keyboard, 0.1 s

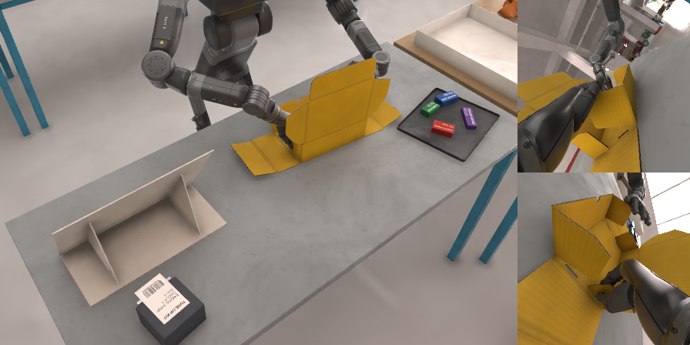R 121 1084 1140, 22 92 -32, 83 -1 56, 0, tips 16 40 123, 20 52 125, 6 50 125, -12 49 121, -27 47 108. L 295 1069 1317, -33 70 -64, 68 65 35, 28, tips 55 -104 74, 26 -140 101, 4 -153 102, -18 -145 97, -40 -124 85. Base. Camera 1117, 1 73 68, 100 -1 0

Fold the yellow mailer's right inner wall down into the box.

L> d3 f7 s6 i3 j2
